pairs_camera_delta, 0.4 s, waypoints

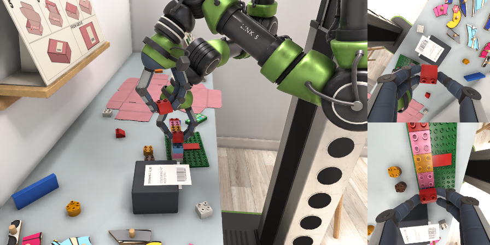R -17 34 792, 2 89 46, 100 -6 7, 28, tips 0 -23 145, 12 22 147, -12 22 146. L -46 -42 607, -4 86 50, -87 22 -44, 28, tips 0 23 145, 12 -22 146, -12 -22 146. Base. Camera 1281, 3 -86 -50

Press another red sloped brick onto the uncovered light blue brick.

R: position x=+0 y=+15 z=+10 rotation rx=-0.6 ry=+0.3 rz=-0.5 grip=-15 thumb thumb_x=+0 thumb_y=+4 thumb_z=-1 index index_x=+0 index_y=-3 index_z=-1 middle middle_x=+0 middle_y=-3 middle_z=-1 | L: position x=+0 y=+0 z=+0 rotation rx=-0.1 ry=+0.0 rz=+0.0 grip=-15 thumb thumb_x=+0 thumb_y=-5 thumb_z=-1 index index_x=+0 index_y=+3 index_z=-1 middle middle_x=+0 middle_y=+4 middle_z=-1 | base forward=+0 left=+0 turn_left=+0.0
